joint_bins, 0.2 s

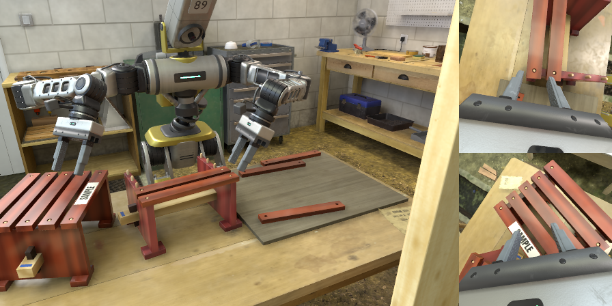R joints 83 76 -74 116 -122 94 80, 455 -426 227, 41 -41 -82, -71 -71 0, 60. L joints 84 19 -77 70 -79 75 -41, 539 -10 197, 1 -51 -86, -100 -1 0, 47. Torso joints 324. Base. Camera 1318 -362 580, -85 36 -38, 39 92 -2

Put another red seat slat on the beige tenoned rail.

128 128 128 128 128 128 128 138 123 141 128 120 130 135 99 109 128 128 128 128
